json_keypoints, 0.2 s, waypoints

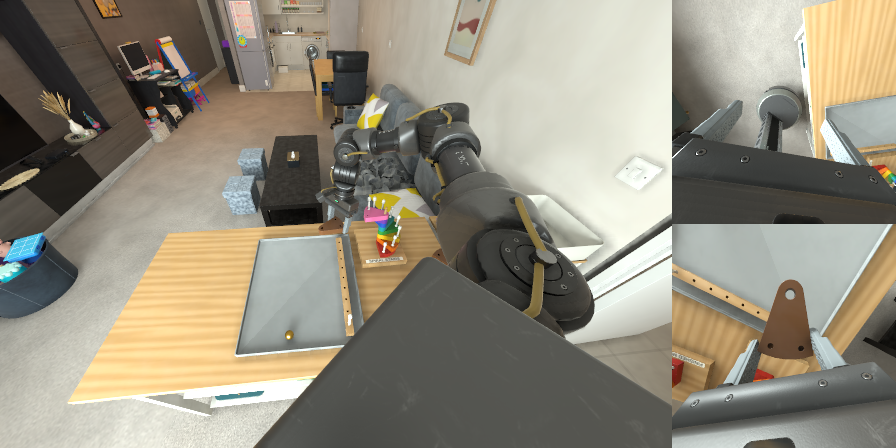R 506 -465 189, 1 17 -98, 100 -1 0, 67. L 450 299 430, 0 0 -100, 44 -90 0, 110. Base. Head -45 45. Camera 108 -57 759, 50 -50 -71, -71 -71 0
{"right": {"points": [505.0, -485.9, 307.6, 462.3, -464.6, 189.3, 549.0, -465.6, 189.6]}, "left": {"points": [450.3, 299.8, 549.8, 479.2, 241.2, 430.0, 421.6, 357.8, 429.7]}, "base": [0.0, 0.0, 0.000], "head": [-0.785, 0.784]}

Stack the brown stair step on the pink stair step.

{"right": {"points": [500.4, -506.0, 344.4, 461.2, -519.3, 226.2, 508.5, -465.7, 226.2]}, "left": {"points": [449.9, 299.2, 549.2, 479.1, 241.2, 429.2, 421.6, 357.8, 429.3]}, "base": [0.0, 0.0, -0.001], "head": [-0.773, 0.785]}
